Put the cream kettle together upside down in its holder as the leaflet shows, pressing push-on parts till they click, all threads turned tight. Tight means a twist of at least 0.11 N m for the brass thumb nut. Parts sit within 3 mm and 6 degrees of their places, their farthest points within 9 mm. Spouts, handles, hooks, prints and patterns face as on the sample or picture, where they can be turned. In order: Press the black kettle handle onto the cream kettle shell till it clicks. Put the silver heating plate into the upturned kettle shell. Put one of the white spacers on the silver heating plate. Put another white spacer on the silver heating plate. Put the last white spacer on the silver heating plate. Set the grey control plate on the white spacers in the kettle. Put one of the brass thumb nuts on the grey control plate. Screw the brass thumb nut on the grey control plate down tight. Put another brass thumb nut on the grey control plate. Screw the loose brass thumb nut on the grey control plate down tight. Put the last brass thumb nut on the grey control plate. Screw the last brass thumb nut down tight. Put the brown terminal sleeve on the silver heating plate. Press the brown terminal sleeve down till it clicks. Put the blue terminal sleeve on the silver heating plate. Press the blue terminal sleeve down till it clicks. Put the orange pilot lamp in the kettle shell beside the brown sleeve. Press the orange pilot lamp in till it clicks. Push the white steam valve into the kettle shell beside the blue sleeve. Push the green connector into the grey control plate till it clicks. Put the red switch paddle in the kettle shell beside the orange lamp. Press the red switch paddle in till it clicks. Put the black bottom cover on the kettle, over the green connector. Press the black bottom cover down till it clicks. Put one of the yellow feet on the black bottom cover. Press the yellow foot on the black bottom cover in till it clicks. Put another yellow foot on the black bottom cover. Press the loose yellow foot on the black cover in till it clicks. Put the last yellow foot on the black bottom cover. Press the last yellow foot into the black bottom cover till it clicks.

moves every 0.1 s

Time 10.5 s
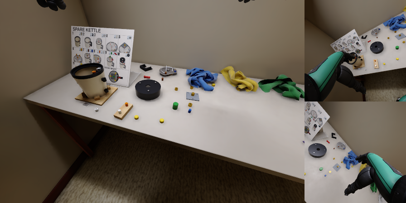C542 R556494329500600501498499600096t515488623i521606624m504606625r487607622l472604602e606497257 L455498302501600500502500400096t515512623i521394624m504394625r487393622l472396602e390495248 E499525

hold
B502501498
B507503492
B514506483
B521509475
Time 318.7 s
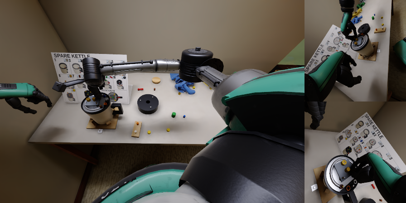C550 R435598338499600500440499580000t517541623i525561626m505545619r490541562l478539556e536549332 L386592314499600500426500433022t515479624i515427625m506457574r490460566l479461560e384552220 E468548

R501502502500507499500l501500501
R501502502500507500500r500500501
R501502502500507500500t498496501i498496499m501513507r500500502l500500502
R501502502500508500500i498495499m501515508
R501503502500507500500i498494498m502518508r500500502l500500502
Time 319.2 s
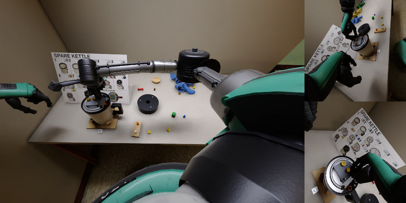C550 R435598338499600500449499586000t516538624i526561627m505546620r490541564l479539558e533550331 L386592314499600500426500433022t515479624i515427625m506457574r490460566l479461560e384552220 E468548

Ri497493498m502519509
Ri497492497m502521509r500499501
R500501501500500500500i496491497m502523509
Ri496490497m503525510
R499501502i496489496m503526510
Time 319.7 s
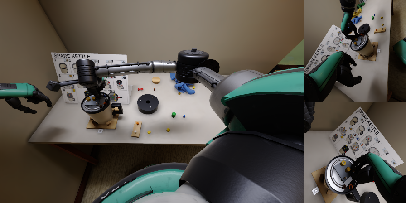C550 R435597338499600501451499587004t515537624i525561627m506551622r490540566l479539559e533550331 L386592314499600500426500433022t515479624i515427625m506457574r490460566l479461560e384552220 E468548

Ri496488496m503525509
Rm503526509
Rt500499500i495487495m503528509
R500503502t500493500i495492495m503535507
R500502501t500492500i495494495m503539506
Rm504540506
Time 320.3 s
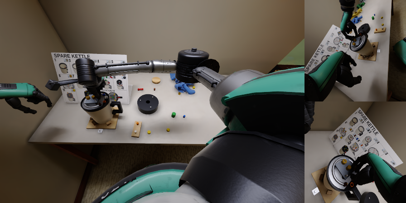C550 R435596338498600501451499587018t515532624i525568627m505560624r490540566l479539559e532550331 L386592314499600500426500433022t515479624i515427625m506457574r490460566l479461560e384552220 E468548

R500504502i495488494m504535504
Ri495483494
Ri495480493m505528504
Ri499494499m504517502
R500503500t500499500i502505503m502501501
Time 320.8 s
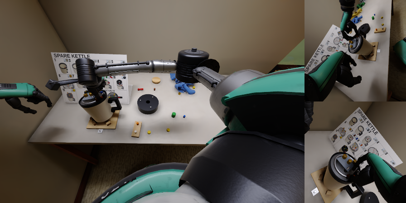C550 R435596338499600501452499588030t516529624i520556621m509592629r490540566l479539559e533550331 L386592314499600500426500433022t515479624i515427625m506457574r490460566l479461560e384552220 E468548

Rt499499500i503508504m501493500
Ri503506503m500488500
Ri502507503m499485499
Ri502508503m498482498
Rt497500500i502509502m498485497
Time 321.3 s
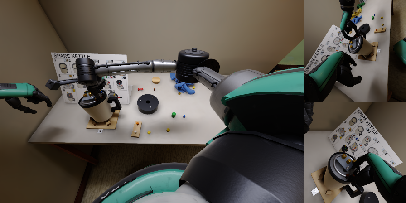C550 R435596338498600501452499588026t517528624i523560624m508576628r490540566l479539559e533550331 L386592314499600500426500433022t515479624i515427625m506457574r490460566l479461560e384552220 E468548

Ri503509502m498490497
Rt496500500i503510502
Rt496500500
R500503500500500500500t495500500i503510502
R501503499501500501500i503511502
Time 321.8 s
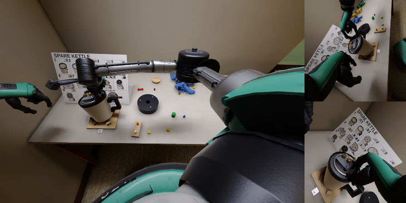C550 R435596338498600501452498588020t517530624i524563625m506566625r490540566l479539559e533550331 L386592314499600500426500433022t515479624i515427625m506457574r490460566l479461560e384552220 E468548

R502504498502500502500t494499500
R503505497502500502500t494498500i502511502
R504506496503500502500t493497500
R504506496503500502500t493496500
R504507496503500502500t493495501
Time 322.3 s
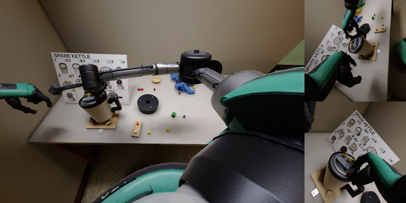C550 R437597336493600506453492588019t517532624i523565625m506566625r490540566l479539559e535551331 L386592314499600500426500433022t515479624i515427625m506457574r490460566l479461560e384552220 E468548

R503508496503500502500t492494501i503509502
R503508496503500502500
R503508496502500502500t492493501i503510502
R503508497502500502500t491493501
R503508497503500502500t491492501
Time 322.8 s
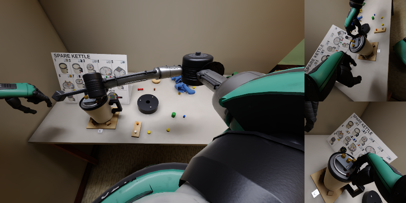C550 R438598334488599511455485588019t516531624i523564625m506566625r490540566l479539559e538553331 L386592314499600500426500433022t515479624i515427625m506457574r490460566l479461560e384552220 E468548

R503508497503500501500t491492500
R503508497502500501500t491492500
R503507498502500501500t491491500i504512502
R503507497502500502500t490491500
R503506497503500502500
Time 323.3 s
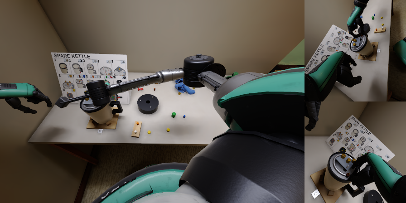C550 R440599332484597516457479588020t516530624i524563625m506566625r490540566l479539559e540554331 L386592314499600500426500433022t515479624i515427625m506457574r490460566l479461560e384552220 E468548

R503506497503500501500i504513502
R503505497502499501500t490491501
R503505497502499502500t489490501i504514502
R503505496503500502500
R503504496503500501500
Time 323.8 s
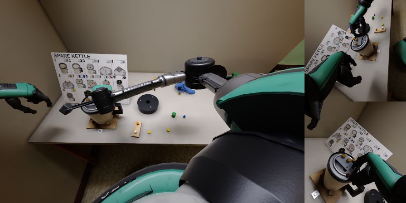C550 R441600330481596521458473587021t516529624i524563625m506566625r490540566l479539559e541556330 L386592314499600500426500433022t515479624i515427625m506457574r490460566l479461560e384552220 E468548

R503503497502500501500t489490500i504515502
R502503498502499501500t489490500e502498501
R501503499501499501500i503515502
Rt491492500
R499503500
Rt492492500i503512501
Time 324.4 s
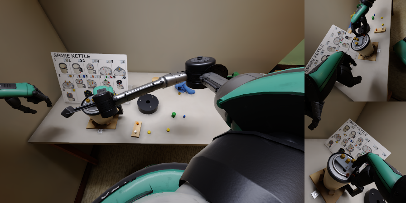C550 R442600330479595523459470586024t513528624i524567626m506566625r490540566l479539559e542556330 L386592314499600500426500433022t515479624i515427625m506457574r490460566l479461560e384552220 E468548

Rt493492500
R500502500 L501501502499498498500
R500500500t494492501i503511502 L504502504498496496500
R500498500i503510502 L507503506497493494500
R501496500t496493501i501500500 L509503507497491492500
R502493499t499495501i498491499 L512503509496489490500
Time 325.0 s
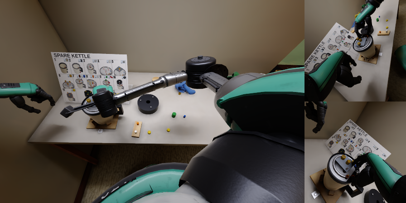C550 R442599329479595523459470586032t509524625i526576627m506566625r490540566l479539559e543555330 L389593316508600497432503427022t515479624i515427625m506457574r490460566l479461560e385553221 E468548

R502490499t501497500i498490498 L514504509496487489500
R500489500t505503500i498493499 L514504510495486489500
R499490501500498499500t506506499 L514505510495487488500
R498492502500495498500t505506499 L514505511495487488500
R498494504499492498500 L513505510495486488500
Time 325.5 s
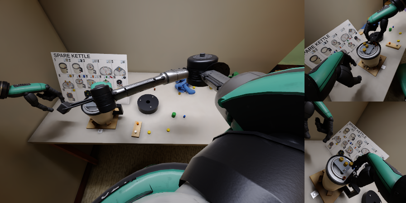C550 R442595330480595522455471585025t514526624i524566625m506566625r490540566l479539559e543553331 L397596321529595493452508413022t515479624i515427625m506457574r490460566l479461560e387557223 E468548

R497496505499489497500t501502500 L514504510496486489500
R496497506498486496500 L514505509496487489500
R495498506498484495500e510487503 L514505509495487488500
R495498506498483495500 L514505509495486488500
R495499506498482495500 L514506509495486488500
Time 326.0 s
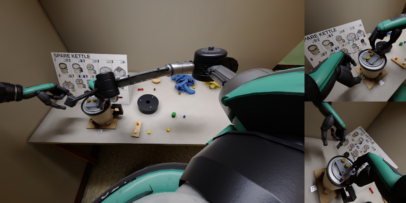C550 R440593332483597515434477571023t515528624i524566625m506566625r490540566l479539559e548548332 L405598326550586495477508403022t515479624i515427625m506457574r490460566l479461560e389561224 E468548

R496499506498482495500 L514506509496487488500
R496499507498482495500 L513505509496488489500
R495499507498482495500 L513504508496489490500e501503498
R495500507498482495500 L511504506496490492500
R495500506498482495500 L508503505497491493500
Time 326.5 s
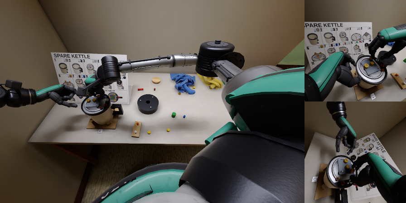C550 R438593335489599507413487547023t515528624i524566625m506566625r490540566l479539559e550544333 L412600331566575501499502400022t515479624i515427625m506457574r490460566l479461560e390564223 E468548

R495500506498482495500 L506503504498493495500
R495499507498483495500 L505502503499496496500
R495499506498484496500 L503500502499498498500
R495499505498486496500
R497500504499488496500e491495501
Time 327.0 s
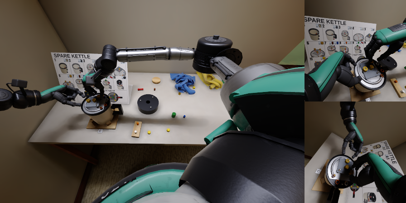C550 R435593338496600501402496520023t515528624i524566625m506566625r490540566l479539559e546541333 L414601332570571504506500400022t515479624i515427625m506457574r490460566l479461560e390565223 E468548

R498501503499490497500 L500500499
R498501502499493498500
R499501501500496499500
hold
R500500500500499500500
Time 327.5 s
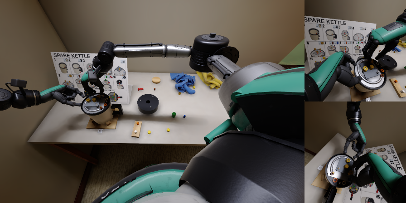C550 R435594339500600500400500509023t515528624i524566625m506566625r490540566l479539559e543540334 L414601332570571504506500400022t515479624i515427625m506457574r490460566l479461560e390565222 E468548

hold
hold
R500501499 L501503500500500499500
R499503498 L501507500
R499505498 L501508500
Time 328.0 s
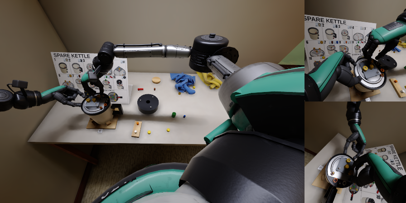C550 R434594339500600500400500508023t515528624i524566625m506566625r490540566l479539559e543540334 L415602332571571504506500400022t515479624i515427625m506457574r490460566l479461560e390565223 E468548

R499507499 L500507500
R500508500 L500508499
R500507500 L500510499t499494499i500506499m500500499l500500499
R500506501 L501511499t500484497i501514497m500500497r500500497l500500497
R500505501 L500511499t500476493i502522493
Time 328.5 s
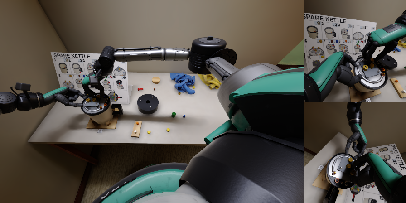C550 R434598339499600500400499508023t515528624i524566625m506566625r490540566l479539559e542542334 L415604332571570504506500400012t518472623i517435624m506457573r490460565l479461559e391567223 E468548

Lt499485496i501514496m500500497r500500497l501500497
Lt497495499i499503500m500500497r500500497l501499497
Lt496506502i498491503m500500497r500500497
Lt496510503i498489504m500500497r500500497l500500498
Lt497511503i499488504m500500497r500500497l500500498
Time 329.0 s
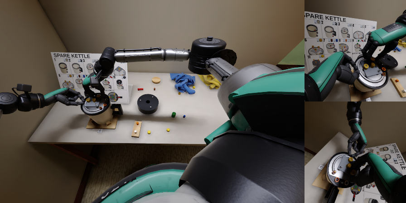C550 R434598339500600500400500508023t515528624i524566625m506566625r490540566l479539559e542542333 L415605332571570504506500400000t518462621i517444622m506457568r490460560l479460554e391567223 E468548

Lt497512503i498489503m500500497r500499498l500499498
R499501501 Lt497511502i498489502m500499499l500499499
Li498489502m500499501r499499501l500500501
R499501501 Lt497508501m500500502r499499502l500501502
Lm500500503r500500503l500501503
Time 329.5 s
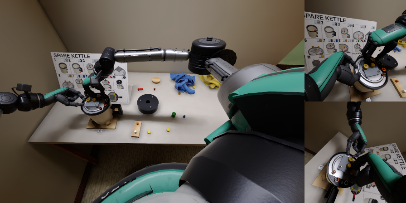C550 R434598339499600500400499508023t515528624i524566625m506566625r490540566l479539559e542542333 L415605332571570504506500400007t518469622i517439623m506456567r490459559l478460554e391567223 E468548

Lt497507502i499491502m500500503
Lm500500503r500500502l501500502
R499500500t500505500i500495500m500495500 Lt496506501r500500502
R500500500501500499500
R500500500t500502500i500494500m500495500 Li498492502m500500501l500500501
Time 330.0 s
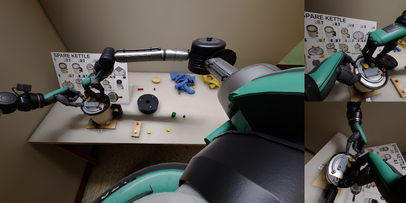C550 R434598339500600500400500508017t515530625i524562626m506562625r490540566l479539559e542542334 L415605332571570504506500400010t519472623i517437623m506456571r490459563l479460557e391567223 E468548

Rt500499500i500495500m500495500 Lr500500501
R499500500t501505498i500498499m500499499 Lm500500501
Rt502518494i499494497m500494497r500500498l500500498
Rt504532487i497487494m499488493r500500497
Rt504536483i497483493m499484492l501500497
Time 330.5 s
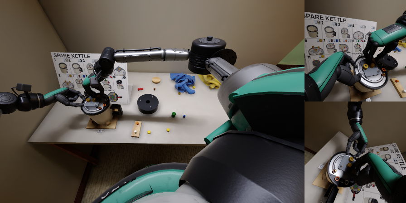C550 R434598339500600501400500508010t515534624i524558625m506558624r490540564l479539558e542542334 L415604332571570505506500400011t519472623i516437624m506457572r490459564l479460557e391567223 E468548

Rr500500497
Ri497483493r500500497l501501498
Rr500500497l500500498
Rr500500497l500500498
Rt503533484l500500498
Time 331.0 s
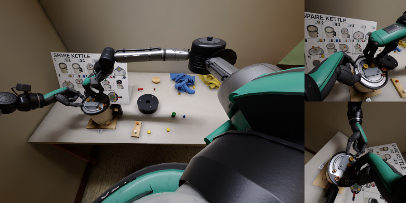C550 R434598339500600501400500508008t516535624i524557625m506558624r491540560l479540555e542542334 L414604332571570505506500400011t519472623i516437624m506457572r490459564l479460557e391567223 E468548

R499500501500503500500r500501497l500501498
R499500501500508500500
R499500501500513500500
R499500500500515500500r499501499l500501498
R499500501500515500500e498496500
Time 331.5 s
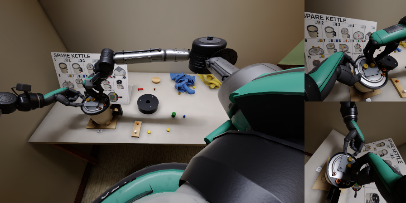C550 R434598339500600501403500524008t514535623i524556624m506559625r490541557l479541552e543542334 L414604332571570505506500400011t519472623i516436624m506457572r490459564l479460557e391567223 E468548

R499500501500514499500
R499500501500514499500m499483491r500502499
R499501501500515500500
R499500501500515500500
R499500501500514500500t509532484
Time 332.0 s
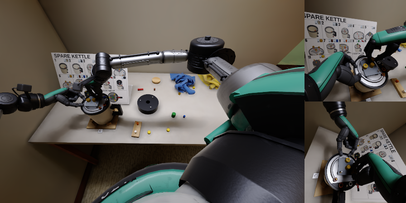C550 R434599339500600500413500548005t511536623i524556624m503557624r490543556l478542551e541542334 L414605333571570505506500400011t519472623i516436624m506456572r490459564l479460557e391567223 E468548

R499500501500514500500
R499500501500515500500
R499500501500515499500
R499500501500514499500t511530485i495483492e490499499
R499500501500511500500t509530485i496486493m503489493
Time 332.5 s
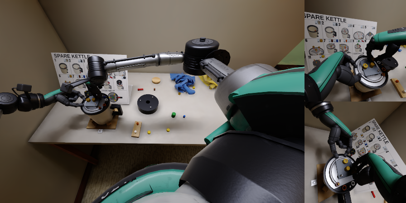C550 R434599339500600500428500569003t509538622i524556624m502555623r490543556l478542551e537542333 L414605333571570505506500400011t519472623i516435624m506456572r490459564l479460557e391567223 E468548

R499500501500506500500
hold
Rt509528487i495485494 Lt496502501i499497501l500500501
Lt496505501i499494501
R498500500t508524489i494487495m500489495r500500501l500500501 Lt496498501i499500501
R499500500500500499500t506511496i495494498m500496498r500499502l501499503
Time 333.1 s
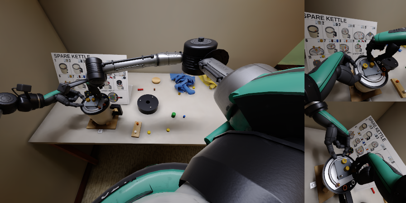C550 R435599339500600501432499573003t511540622i527558625m505557624r490543556l478542551e536542333 L414605333571570505506500400011t519472624i516435624m506456572r490459564l478460558e391567223 E468548

Rt504494501i497503500m501505501r500499505l501498507
Rt504489502i499506500m501508501r500498505l500498504 Lt496506500i499495500
Rt505488502i499506500m501508501
Rt504491501i499505500m501505501r500500502l500500502
R499500500500496500500t501497500i499502500m501501500r500500502
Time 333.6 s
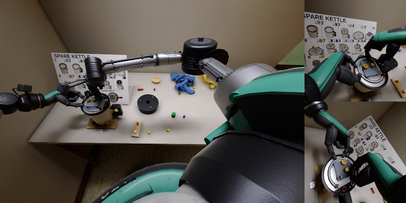C550 R435599339500600501432499573024t516527624i524565625m506566625r490541562l478539556e536542333 L414605332571570505506500400011t519473624i516437624m506456572r490459564l478460558e391567223 E468548

R499500500500489500500t499501500i499500500r500500502
R499501501500484500500i500499500r500500502l500500502
R499501501499482500500r500500502
R499501501499481500500e509495502
R499500501499481500500r500499501
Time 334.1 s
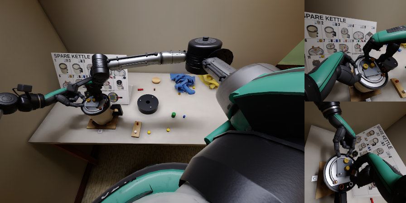C550 R434598339500600501415500553023t515528624i524565625m506566625r490541565l478539559e540541334 L415605332571570505506501400011t519473624i516437624m506456572r490459564l478460558e391567223 E468548

R499500501500482500500r500499501l501500500
R499499501500482500500
R499501501499483500500
R499501501499484500500
R499501501500486500500
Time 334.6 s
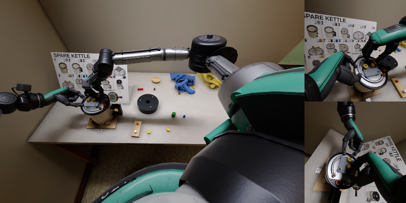C550 R434598339500600500403500524023t515528624i524565625m506566625r490540566l479539559e542541334 L415604332571570505506501400011t519473624i516437624m506456572r490459564l478460558e391567223 E468548

R499500501500488500500
R499500501500491500500
R499500501499493500500
hold
hold
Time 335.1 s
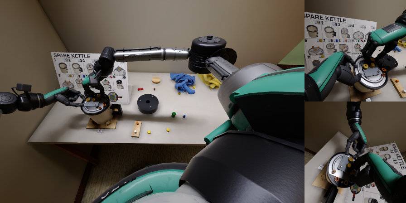C550 R434598339500600500400500509023t515528624i524565625m506566625r490540566l479539559e542541334 L415604332571570505506501400011t519473624i516437624m506456572r490459564l478460558e391567223 E468548

hold
R500502500500499500500t500505500i500496500m500495500
R500502499
Rt500505500i500495500m500495500
Rt500499500i500495500m500495500
Rt501501500i500497500m500498500
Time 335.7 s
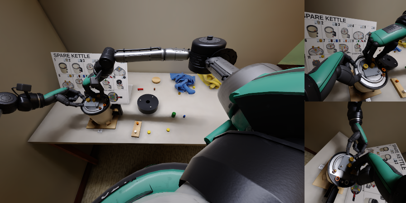C550 R434598339500600500400500508014t514531625i524560625m506560625r490540566l479539559e542542334 L415604332571570505506501400011t519473624i516437624m506456572r490459564l478460558e391567223 E468548

R499501501t501509498i499498499m500498499r500500499
Rt502520493i499495497m499494496r500500497l500500497
Rt503528489i498490496m499489494
Rt503526489r500500497
Ri498489496m500489495r500500497l501501498
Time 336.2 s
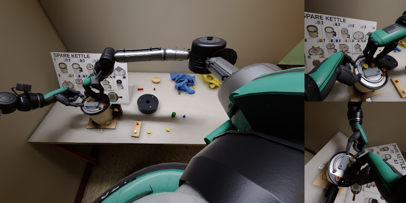C550 R434598339500600500400500508009t515535624i524559625m506559624r490540563l479539557e542542334 L414604332571570505506501400011t519473624i516436624m506456572r490459564l478460558e391567223 E468548

R499500501500501500500r500500497l501501498
R499500501500507500500t502524490r500500497l501501498
R499500500500513500500r500500497l500500498e500495500
R499500500500517500500
R499500500500518500500m498488494r500501498l500500498
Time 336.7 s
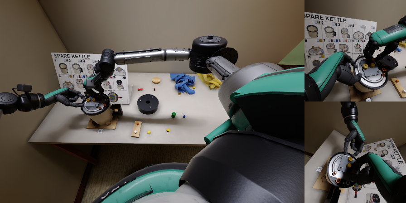C550 R434599339500600500403500523009t515535624i524558624m507560625r491540559l479540553e543541334 L414605332571570505506500400011t519473624i516436624m506456572r490459564l478460558e391567223 E468548

R499500500500518499500
R499500501500518499500
R498500501501518500500r499501499l500501499
R499500501501518500500e493498500
R499500501500518500500t507523491r499501499
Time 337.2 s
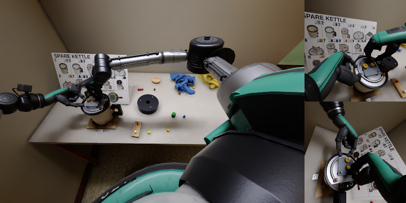C550 R434599339500600501415499553007t511536623i524557624m505559624r490541557l479541552e540541334 L414605333571570505506500400011t519473624i516436624m506456572r490459564l478460558e391567223 E468548

R499500501500517500500
R500500501500518500500
R500500501500518499500t510522491m501488494r500502499
R500500501500518499500
R499500501500498500500 L499500501500500500500
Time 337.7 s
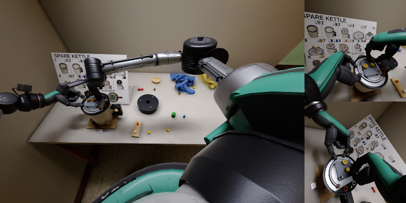C550 R434599338500600501436500576006t510537623i524556624m506560624r490543556l478542551e535542333 L415605333571570505506500400012t519473624i516436624m506456572r490459564l478460558e391567223 E468548

hold
Rt512522491m499486494 L500501501
hold
hold
R499501499500505500500
